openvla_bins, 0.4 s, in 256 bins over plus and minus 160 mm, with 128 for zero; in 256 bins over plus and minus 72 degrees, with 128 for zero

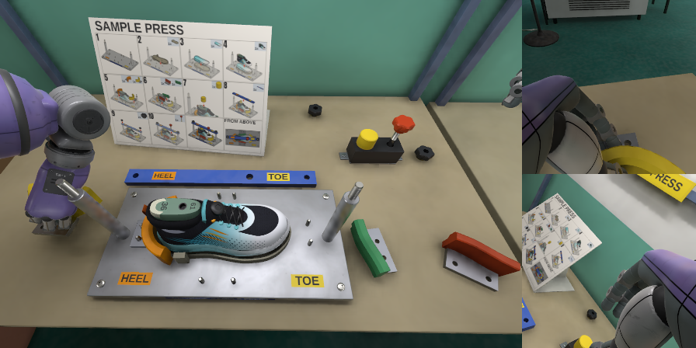R 308 -67 267, -20 32 93, -54 -83 17, 37, tips 15 21 124, 21 72 125, 4 73 125, -13 73 121. L -405 72 463, -55 42 72, -3 -88 48, 13, tips 14 -23 126, 21 -51 122, 5 -51 121, -12 -50 118. Base. Head 0 54. Camera 493, 0 -58 -81

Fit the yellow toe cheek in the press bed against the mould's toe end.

128 128 128 128 128 128 97 128 128 128 128 128 128 128 128 128 128 128 128 128 122 120 128 128 128 0 128 128 128 128 128 128 128 128 128 128 128 128 128 128 128 128 128
